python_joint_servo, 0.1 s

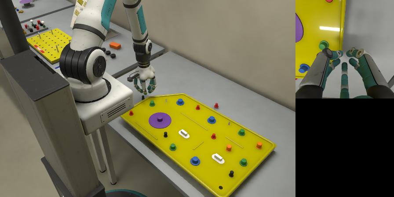R joints -24 43 123 -1 15 -16, 432 165 47, 0 -1 -100, 75 66 -1, 25, tips 0 -21 147, 20 -6 147, 12 17 146, -13 16 147, -20 -7 146. Torso joints 875. Base. Camera -239 -686 885, 48 60 -64, 75 -66 -6
arm.servo_j([-0.417, 0.744, 2.146, -0.016, 0.256, -0.287])
arm.gripper.move(0.025)
arm.move_thumb(0.000, -0.021, 0.147)
arm.move_index(0.020, -0.006, 0.147)
arm.move_middle(0.012, 0.017, 0.146)
arm.move_ring(-0.013, 0.016, 0.147)
arm.move_little(-0.020, -0.007, 0.146)
torso.move(0.875)
base.move(0.000, 0.000, 0.000)

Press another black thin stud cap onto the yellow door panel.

arm.servo_j([-0.475, 0.781, 2.087, 0.012, 0.276, -0.309])
arm.move_index(0.019, -0.006, 0.147)
arm.move_little(-0.020, -0.007, 0.147)
